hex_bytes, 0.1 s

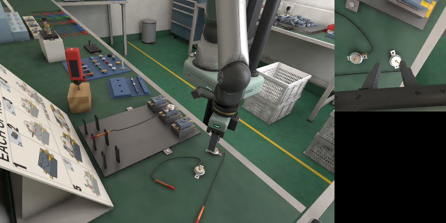R 182 446 458, 1 100 0, 46 -1 89, 39. Base. Camera 503, 5 60 80, 100 -8 0

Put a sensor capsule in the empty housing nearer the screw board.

802802823800800800A4E800800800
